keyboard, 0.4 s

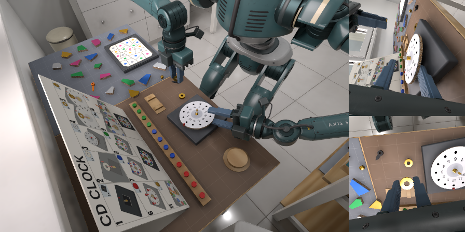R -20 462 500, 0 100 1, 68 0 -73, 25. L 93 515 366, -85 23 48, 20 97 -12, 44. Base. Camera 1332, -5 81 58, 100 6 0

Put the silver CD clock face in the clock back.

R> x5 L> d23 r1 s14
